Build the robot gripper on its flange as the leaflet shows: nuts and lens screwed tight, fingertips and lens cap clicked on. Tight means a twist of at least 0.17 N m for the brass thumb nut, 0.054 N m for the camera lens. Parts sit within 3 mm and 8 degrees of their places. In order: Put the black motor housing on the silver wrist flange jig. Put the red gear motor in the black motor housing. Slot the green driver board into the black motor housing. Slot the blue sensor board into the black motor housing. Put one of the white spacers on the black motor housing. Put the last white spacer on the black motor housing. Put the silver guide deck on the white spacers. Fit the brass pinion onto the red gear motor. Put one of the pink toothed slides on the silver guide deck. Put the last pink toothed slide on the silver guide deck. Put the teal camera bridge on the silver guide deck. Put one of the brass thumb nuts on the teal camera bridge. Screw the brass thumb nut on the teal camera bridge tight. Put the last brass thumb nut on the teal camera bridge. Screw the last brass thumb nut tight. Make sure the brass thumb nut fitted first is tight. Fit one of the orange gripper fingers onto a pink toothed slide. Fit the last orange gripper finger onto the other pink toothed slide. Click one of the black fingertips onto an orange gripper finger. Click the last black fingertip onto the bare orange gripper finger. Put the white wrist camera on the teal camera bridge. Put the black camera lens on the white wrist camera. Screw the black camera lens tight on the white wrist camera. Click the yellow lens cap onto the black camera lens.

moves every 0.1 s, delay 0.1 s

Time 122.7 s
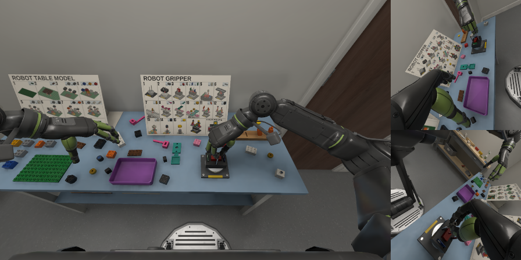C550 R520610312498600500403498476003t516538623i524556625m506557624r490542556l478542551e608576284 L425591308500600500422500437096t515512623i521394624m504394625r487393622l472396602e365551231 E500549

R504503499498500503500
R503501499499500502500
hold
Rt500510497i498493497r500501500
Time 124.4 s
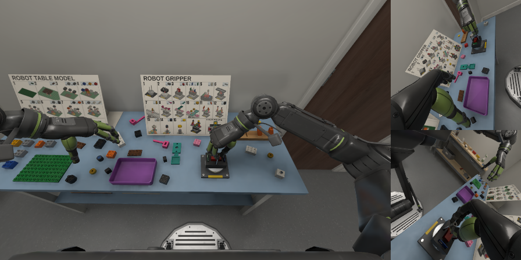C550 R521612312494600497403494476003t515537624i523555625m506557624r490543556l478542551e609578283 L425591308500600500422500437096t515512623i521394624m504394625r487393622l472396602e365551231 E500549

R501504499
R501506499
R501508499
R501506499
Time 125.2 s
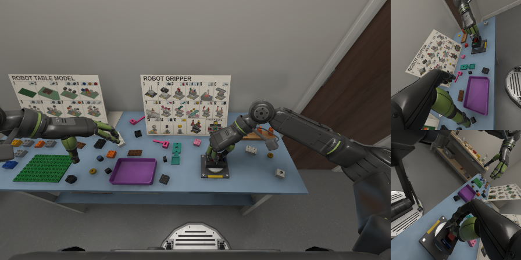C550 R521616311494600497403494476003t515538624i523555625m506557624r490543556l478542551e609580282 L425591308500600500422500437096t515512623i521394624m504394625r487393622l472396602e365551231 E500549

hold
hold
R501508499
R501516499
R501517499
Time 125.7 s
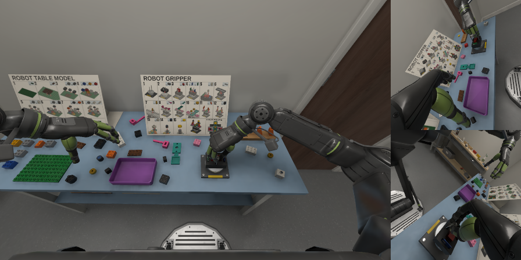C550 R521619312494600497403494476003t515538624i523555625m506557624r490543556l478542551e609582281 L425591308500600500422500437096t515512623i521394624m504394625r487393622l472396602e365551231 E500549

R501513499500500500500
R501508499
R501503499
hold
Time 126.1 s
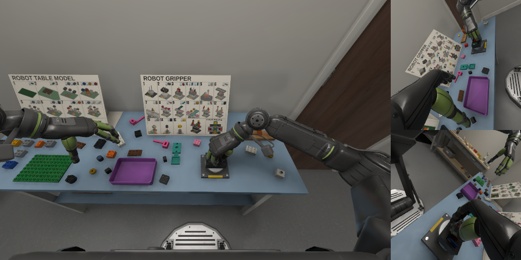C550 R521624311494600497403494476003t515538624i523555625m506557624r490543556l478542551e608583280 L425591308500600500422500437096t515512623i521394624m504394625r487393622l472396602e365551231 E500549

R501500499
hold
hold
Rt501509497i499496498m500496498
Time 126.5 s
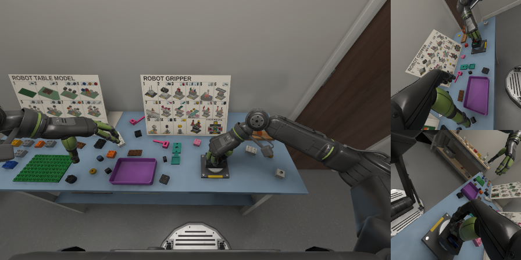C550 R521625312494600497403494476003t515538624i523555625m506557624r490543556l478542551e608583280 L425591308500600500422500437096t515512623i521394624m504394625r487393622l472396602e365551231 E500549

Rt500503499i500499499m500499499
Rt500499500i500501500m500501500
Rt500497500i500503500m500503500
Rt500495500i500504500m500504500
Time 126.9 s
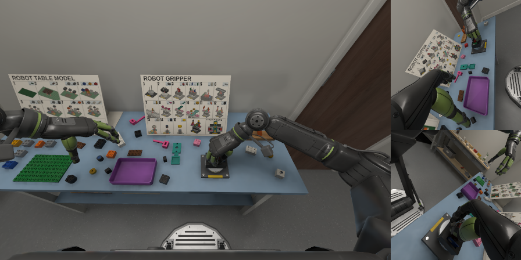C550 R521625312494600497403494476007t515536624i524557625m506558624r490543556l478542551e608583280 L425591308500600500422500437096t515512623i521394624m504394625r487393622l472396602e365551231 E500549

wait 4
Rt500499500
hold
hold
R500488499
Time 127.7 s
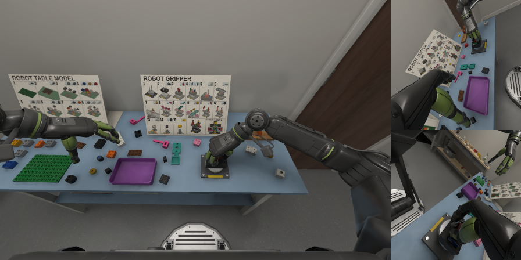C550 R521625312494600497403494476014t515532624i524560625m506562624r490543556l478542551e608583280 L425591308500600500422500437096t515512623i521394624m504394625r487393622l472396602e365551231 E500549

R500479497
R499479487501500499500t500499500i500501500r500500503l500500502
R499485478502500497500i500502501m500501501r500500504l501498505
R499491475502500497500t500499501r500499503l500499503
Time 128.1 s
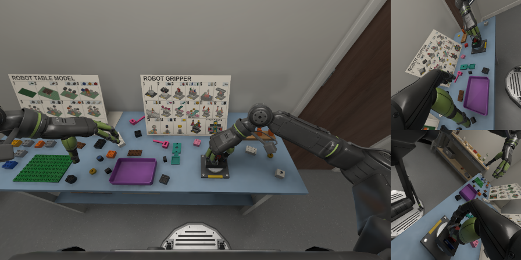C550 R521618308496600498403495476015t515531624i524561625m506562624r490543558l478542552e610580280 L425591308500600500422500437096t515512623i521394624m504394625r487393622l472396602e365551231 E500549

R499497478502500498500i500502501m500501501r500498506l501498505
R499499487501500499500i500501500m500501500l500499504
Rr499500503
Rr500500502l500500502
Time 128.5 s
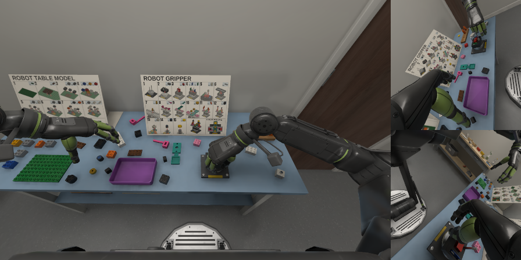C550 R520616301499600500403499476017t515531625i524563625m506563625r490541564l479539558e611580280 L425591308500600500422500437096t515512623i521394624m504394625r487393622l472396602e365551231 E500549

hold
hold
Rr500499501 B500503499
B499509497
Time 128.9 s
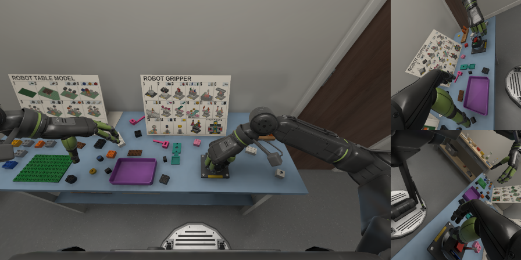C550 R520616301499600500403499475018t515531625i524563625m506563625r490541565l478539559e611580280 L425591308500600500422500437096t515512623i521394624m504394625r487393622l472396602e365551231 E500549

B498517495
R498499499 B497524493
R497499498500500499500 B496530491
B495536489
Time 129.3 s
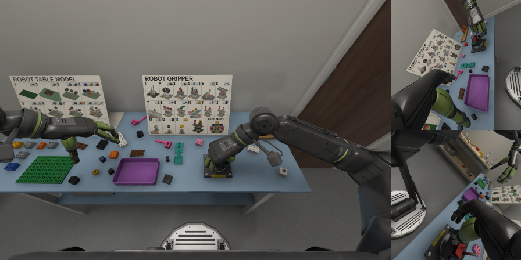C550 R519616301498600500403498476018t515531625i524563625m506563625r490540566l479539559e608580279 L424591308500600500422500438096t515512623i521394624m504394625r487393622l472396602e362551231 E500549

B495542488
B495546486
B495550485
B494555483
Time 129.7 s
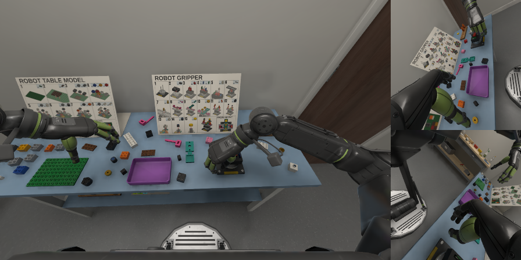C550 R520616301499600500403499475018t515531625i524563625m506563625r490540566l479539559e608580279 L425591308500600500422500437096t515512623i521394624m504394625r487393622l472396602e362551232 E500549

B493558483
B493561482
R499499499 B493561482
B493563481
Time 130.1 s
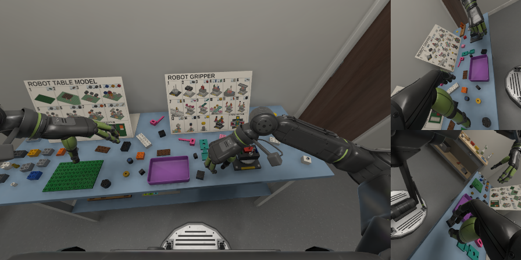C550 R520616301499600500403499475018t515531625i524563625m506563625r490540566l479539559e608580279 L425591308500600500422500437096t515512623i521394624m504394625r487393622l472396602e362551232 E500549

B493563481
B493562481
B493561482
B494559482
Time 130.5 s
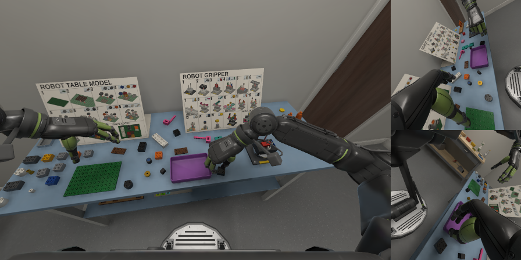C550 R520616301499600500403499475018t515531625i524563625m506563625r490540566l479539559e608580279 L425591308500600500422500437096t515512623i521394624m504394625r487393622l472396602e362551231 E500549

B494556483
B494553484
B494549485
R501499499 B495544487
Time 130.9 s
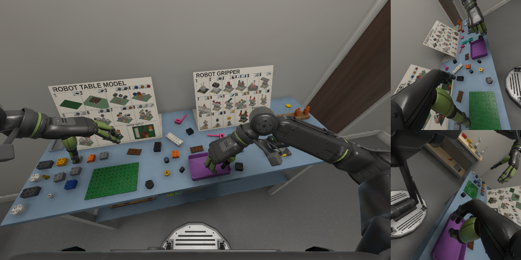C550 R520616301499600500403499475018t515531625i524563625m506563625r490540566l479539559e609580279 L425591308500600500422500437096t515512623i521394624m504394625r487393622l472396602e363551231 E500549

B495539488
B496533490
B497526492
B498520494
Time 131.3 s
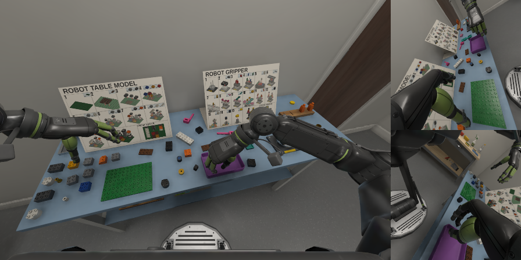C550 R521616301499600500403499475018t515531625i524563625m506563625r490540566l479539559e611580279 L425591308500600500422500437096t515512623i521394624m504394625r487393622l472396602e365551232 E500549

B499513496
B499506498
B499503499
B497507498
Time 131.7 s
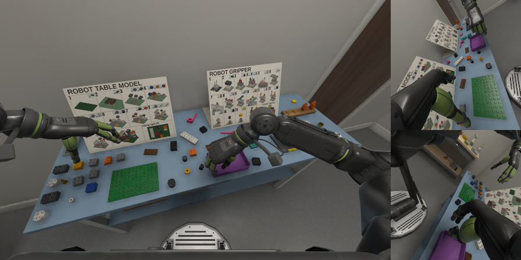C550 R521616301499600500403499475018t515531625i524563625m506563625r490540566l479539559e612580279 L425591308500600500422500437096t515512623i521394624m504394625r487393622l472396602e366551231 E500549

B494515495
B491522493
B488529491
B485536488
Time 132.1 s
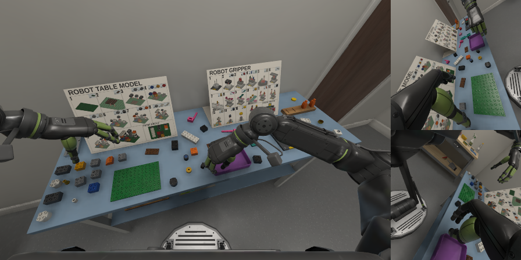C550 R519616301499600500403499476018t515531625i524563625m506563625r490540566l479539559e608580278 L424591307500600500422500437096t515512623i521394624m504394625r487393622l472396602e362551230 E500549

B483542486
B482546485
B481550483
B479554482
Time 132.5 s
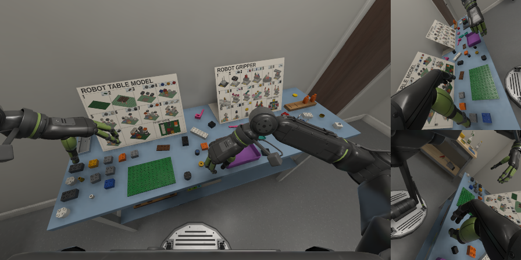C550 R520616301499600500403499475018t515531625i524563625m506563625r490540566l479539559e608580278 L425591308500600500422500437096t515512623i521394624m504394625r487393622l472396602e362551231 E500549

B477558481
B476561480
B476562479
B476562480
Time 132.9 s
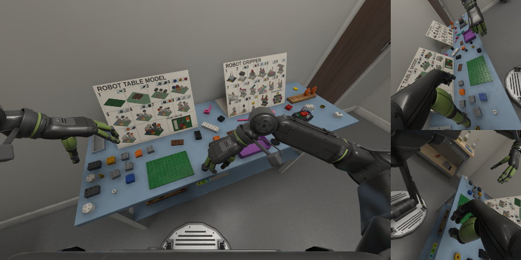C550 R520616301499600500403499475018t515531625i524563625m506563625r490540566l479539559e608580278 L425591308500600500422500437096t515512623i521394624m504394625r487393622l472396602e362551231 E500549

B476563479
B476562479
B477560480
B477557482
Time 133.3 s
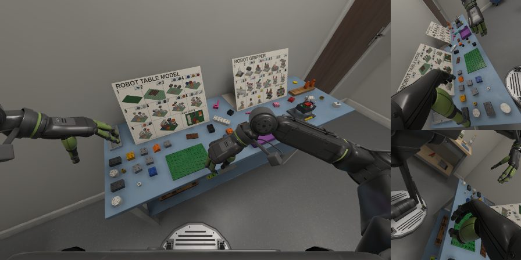C550 R520616301499600500403499475018t515531625i524563625m506563625r490540566l479539559e608580278 L425591308500600500422500437096t515512623i521394624m504394625r487393622l472396602e362551231 E500549

B478554482
B481549484
B483544485
B485538487
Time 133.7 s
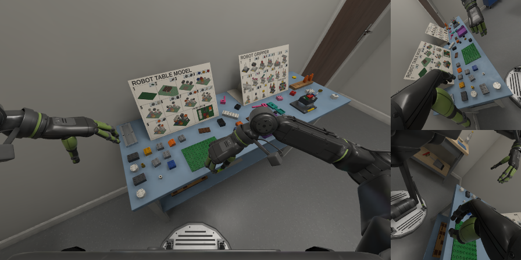C550 R520616302499600500403499475018t515531625i524563625m506563625r490540566l479539559e610580279 L425591308500600500422500437096t515512623i521394624m504394625r487393622l472396602e364551232 E500549

B487533489
B489527491
B492520493
B495513496
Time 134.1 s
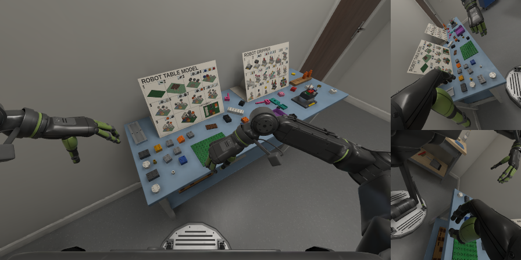C550 R521616301499600500403499476018t515531625i524563625m506563625r490540566l479539559e611580279 L425591308500600500422500438096t515512623i521394624m504394625r487393622l472396602e365551231 E500549

B497506498
hold
hold
hold
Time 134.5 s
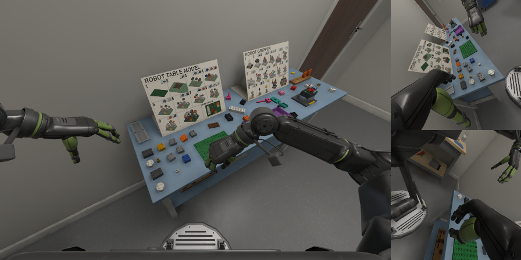C550 R520616301499600500403499475018t515531625i524563625m506563625r490540566l479539559e611580280 L425591308500600500422500438096t515512623i521394624m504394625r487393622l472396602e365551231 E500549

hold
hold
hold
hold
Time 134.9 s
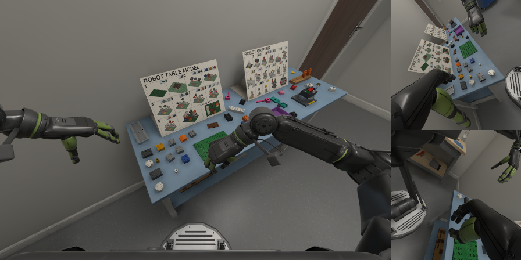C550 R520616301499600500403499475018t515531625i524563625m506563625r490540566l479539559e611580280 L425591308500600500422500437096t515512623i521394624m504394625r487393622l472396602e365551231 E500549

hold
R491503501t500498500i500502500m500502500
R480507504
R469511507
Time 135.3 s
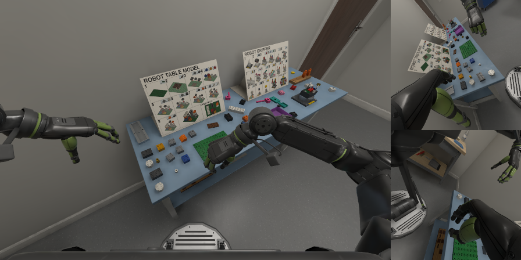C550 R517617302499600500403499475019t515530625i524564625m506564625r490540566l479539559e607582283 L425591308500600500422500437096t515512623i521394624m504394625r487393622l472396602e365551231 E500549

R462514509
R458515509
R457515509
R457515509501499500500
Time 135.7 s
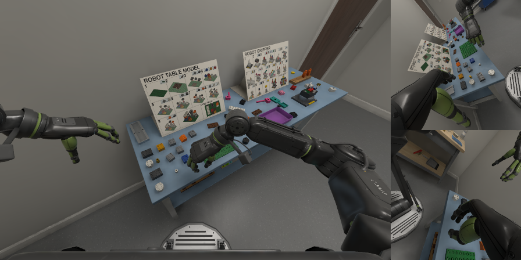C550 R500624306499600499403499475021t515529625i524565625m506565625r490540566l479539559e591587292 L425591308500600500422500437096t515512623i521394624m504394625r487393622l472396602e365551231 E500549

R458516509
R463519508
R470521506
R483520503
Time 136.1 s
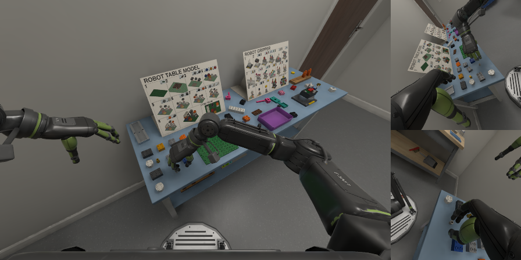C550 R483632310500600499403499474021t515529625i524565625m506565625r490540566l479539559e576592297 L425591308500600500422500437096t515512623i521394624m504394625r487393622l472396602e366551231 E500549

R495516501
R501510500
R501505499
R501501499
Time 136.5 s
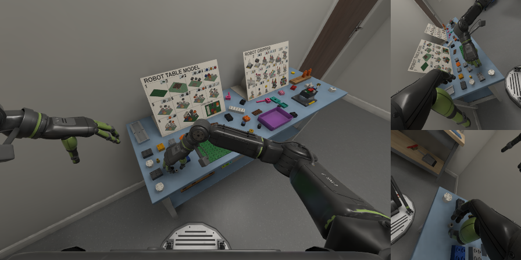C550 R480638311499600500403499475021t515529625i524565625m506565625r490540566l479539559e574594296 L425591308500600500422500437096t515512623i521394624m504394625r487393622l472396602e365551231 E500549

hold
R501499499
hold
hold
R500507499
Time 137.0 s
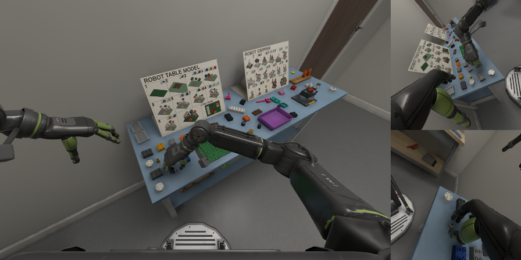C550 R480639311499600500403499475021t515529625i524565625m506565625r490540566l479539559e574594296 L425591308500600500422500437096t515512623i521394624m504394625r487393622l472396602e366551231 E500549

R499513499
R499510499
hold
hold
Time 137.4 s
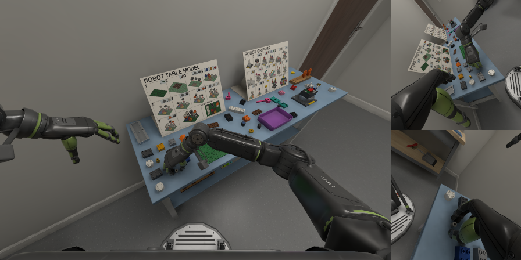C550 R479642311499600500403499475022t515528625i524565625m506565625r490540566l479539559e573596295 L425591308500600500422500437096t515512623i521394624m504394625r487393622l472396602e365551231 E500549

Rt500507500i500495500m500495500
hold
Rt500507499i500495500m500495500
Rt500508499i500495500m500495500
Rt500507498i500498499m500499499
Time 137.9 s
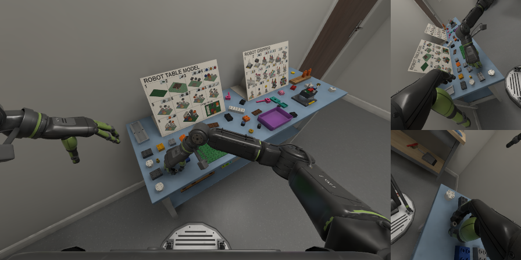C550 R479642311499600500403499475012t515533625i524559626m506559625r490540566l479539559e573596295 L425591308500600500422500437096t515512623i521394624m504394625r487393622l472396602e365551231 E500549

Rt501511497i499497499m500497499r500500498l500500499
Rt501516495i499495498m500495498r500500497l501500497
Rt502515495i499494498m500494498
Rt501512496i499493498r500500497
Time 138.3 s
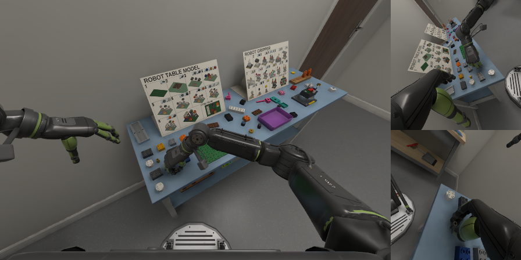C550 R479642311499600500403499475004t515539624i524558625m506558625r490540564l479539557e573596295 L425591308500600500422500437096t515512623i521394624m504394625r487393622l472396602e365551231 E500549

Rm499494497r500500497l501500498
Rl500500498
Rr500500497l500500498
Rl500500498 Lr500502500
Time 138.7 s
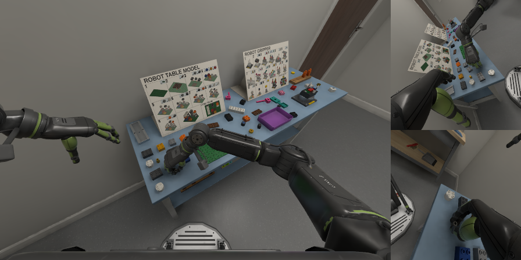C550 R479642311499600500403499475003t515539624i524557625m506557624r490540560l479540555e573596295 L425591308500600500422500437096t515512623i521394624m504394625r487393622l472396602e365551231 E500549

Rr500501497l500501498 Li501500500m501500500r500520501l501508504
Li502500500r501552487l503537506
Lm502500500r502563458l507561486
Rr499501498l500501498 Li502500500r502543447l506555457
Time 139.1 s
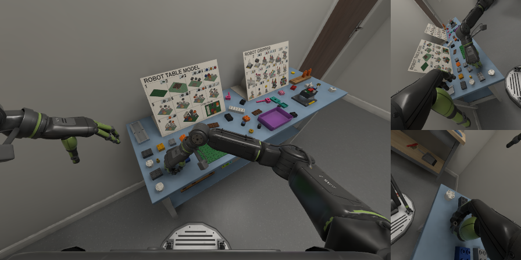C550 R479642311499600500403499475003t515539624i524557625m506557624r491541558l479540553e573596295 L425591308500600500422500437096t515512623i523395624m505394625r488445608l474434608e366551231 E500549

Lr502515460l504527453
Lr501501486l501504471
Rr500502499 Lr500500498l500499493
R501497499 L501500501t500495501i500507501m500506500r500500497l501500497
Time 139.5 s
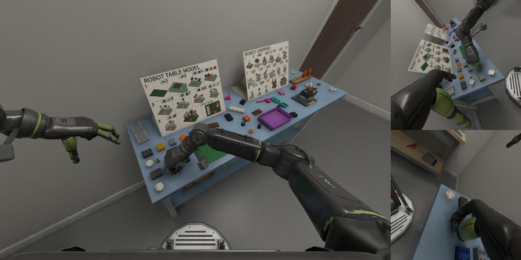C550 R479642311499600500403499475003t515539624i524557625m506557624r490542556l478541551e573596295 L425591308500600500422500437096t515512623i524395624m506394625r490460570l479461561e366551231 E500549

R503486499e503491505 L501506509t500488501i500515501m500512500l500500498
R507474499500501501500 L501513519500501500500t500488501i500514501m500512500
R521470498500505501500 L500519531t500489500i500504500m500511500
R537472497500511500500 L500524539500501500500t500495500i500503500m500505500
